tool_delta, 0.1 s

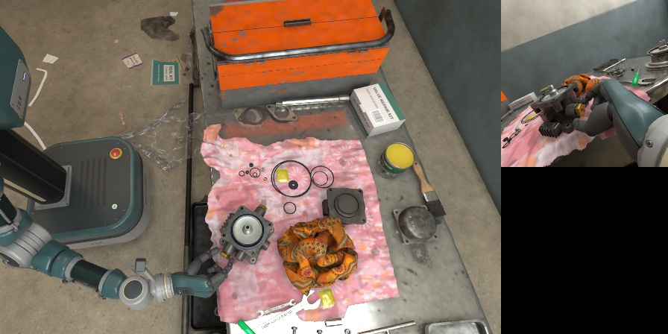R -60 830 114, 64 33 69, 77 -33 -54, 23, tips 18 20 124, 15 72 126, 6 43 74, -10 40 66, -22 39 59. Camera 862, 1 91 41, 100 -2 0

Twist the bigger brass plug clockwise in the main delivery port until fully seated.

R501499504500500500499t498501500i500500500m500500500l500500500
